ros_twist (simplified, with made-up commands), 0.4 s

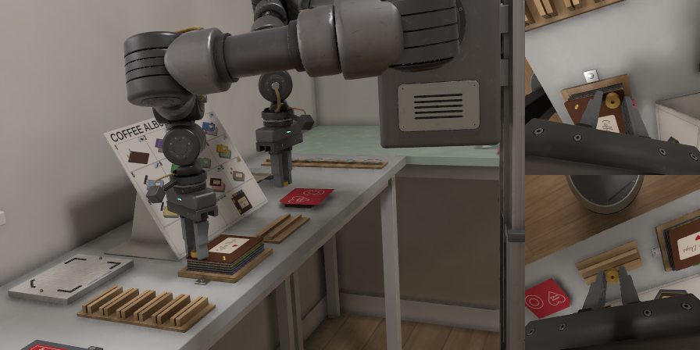R 375 -198 123, 0 0 -100, 37 93 0, 21. L 500 39 50, 0 0 -100, 77 -64 0, 32. Base. Camera 42 1255 499, 24 -94 -24, -97 -23 -8

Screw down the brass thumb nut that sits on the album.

right_twist: {linear: {x: 0.001, y: -0.001, z: 0.001}, angular: {x: 0.00, y: 0.00, z: 0.00}}
right_gripper: {position: 0.018}
left_twist: {linear: {x: 0.000, y: -0.001, z: -0.001}, angular: {x: 0.00, y: 0.00, z: 2.07}}
left_gripper: {position: 0.032}
cmd_vel: {linear: {x: 0.000, y: 0.000}, angular: {z: 0.000}}
